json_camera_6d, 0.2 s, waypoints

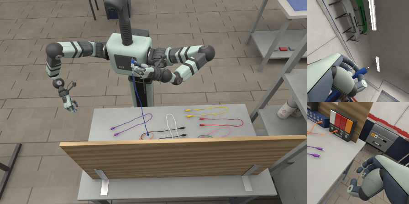R -512 46 1337, 45 51 73, 3 81 -59, 10, tips 14 24 91, 15 55 92, 5 37 63, -9 34 56. L -99 -170 870, -89 -43 -17, 7 -48 88, 2, tips 15 -29 90, 15 -49 91, 5 -38 52, -9 -36 47. Base. Camera 1247, -3 -59 -81
{"right": {"position": [-0.512, 0.046, 1.337], "rotation": [0.893, -0.287, -0.347, 0.031, 0.808, -0.588], "gripper": 0.010, "thumb": [0.014, 0.024, 0.091], "index": [0.015, 0.055, 0.092], "middle": [0.005, 0.037, 0.063], "ring": [-0.009, 0.034, 0.056]}, "left": {"position": [-0.099, -0.170, 0.870], "rotation": [0.457, -0.766, -0.452, 0.066, -0.477, 0.876], "gripper": 0.002, "thumb": [0.015, -0.029, 0.090], "index": [0.015, -0.049, 0.091], "middle": [0.005, -0.038, 0.052], "ring": [-0.009, -0.036, 0.047]}, "base": [0.000, 0.000, 0.000]}

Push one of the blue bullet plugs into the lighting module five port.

{"right": {"position": [-0.512, 0.046, 1.337], "rotation": [0.892, -0.288, -0.348, 0.031, 0.808, -0.588], "gripper": 0.010, "thumb": [0.014, 0.023, 0.090], "index": [0.015, 0.055, 0.092], "middle": [0.005, 0.036, 0.063], "ring": [-0.009, 0.034, 0.056]}, "left": {"position": [-0.099, -0.170, 0.870], "rotation": [0.457, -0.767, -0.451, 0.066, -0.477, 0.876], "gripper": 0.000, "thumb": [0.017, -0.047, 0.079], "index": [0.019, -0.032, 0.080], "middle": [0.005, -0.038, 0.053], "ring": [-0.009, -0.036, 0.047]}, "base": [0.000, 0.000, 0.000]}
